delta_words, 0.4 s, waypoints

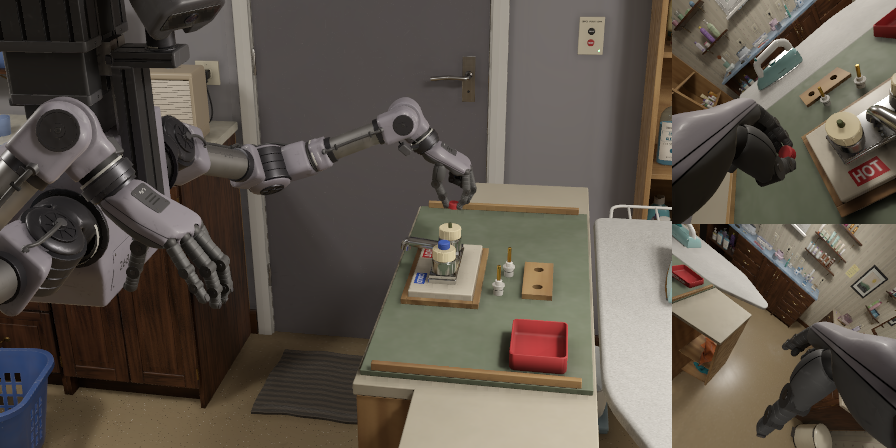R -211 511 1012, 0 100 0, 98 0 -21, 96, tips 15 -12 123, 26 105 124, 5 106 125, -16 106 122, -40 102 103. L 230 800 1946, 3 100 -1, -98 3 22, 13, tips 15 -32 123, 22 -60 125, 5 -60 125, -12 -43 56, -28 -40 51. Base. Camera 927, -2 40 92, 100 4 0

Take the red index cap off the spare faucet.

R right 0 tipaway 0 L right 5 down 80 away 15 tipaway 0 close 13t509450467i498530484m500526484r500500499l500501501 B500500500
